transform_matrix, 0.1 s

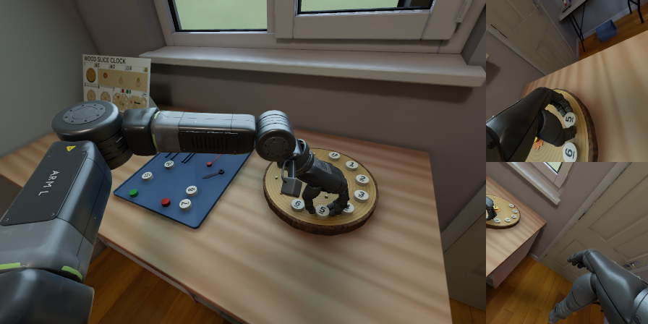R 300 -380 361, 0 0 -100, 100 0 0, 96, tips 15 -12 123, 21 106 124, 4 106 125, -13 107 122, -28 104 102. L 509 65 49, 0 0 -100, -44 90 0, 26, tips 15 -26 124, 24 -67 125, 6 -67 126, -10 -43 56, -22 -42 51. Base. Head 29 30. Camera 174 42 466, 64 41 -65, 47 -88 -10
right matrix: 0.002 1.000 0.005 0.300 1.000 -0.002 0.003 -0.380 0.003 0.005 -1.000 0.361; gripper: 0.096; thumb: 0.015 -0.012 0.123; index: 0.021 0.106 0.124; middle: 0.004 0.106 0.125; ring: -0.013 0.107 0.122; little: -0.028 0.104 0.102
left matrix: -0.899 -0.438 0.001 0.509 -0.438 0.899 -0.002 0.065 0.000 -0.002 -1.000 0.049; gripper: 0.026; thumb: 0.015 -0.026 0.124; index: 0.024 -0.067 0.125; middle: 0.006 -0.067 0.126; ring: -0.010 -0.043 0.056; little: -0.022 -0.042 0.051
base: 0.000 0.000 0.000
head: 0.501 0.531

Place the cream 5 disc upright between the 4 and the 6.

right matrix: 0.001 1.000 0.005 0.300 1.000 -0.001 0.003 -0.380 0.003 0.005 -1.000 0.361
left matrix: -0.899 -0.438 0.001 0.508 -0.438 0.899 -0.002 0.066 0.000 -0.002 -1.000 0.052; gripper: 0.028; thumb: 0.015 -0.024 0.124; index: 0.024 -0.069 0.125; middle: 0.006 -0.068 0.126; ring: -0.010 -0.042 0.056; little: -0.021 -0.041 0.051
head: 0.499 0.531
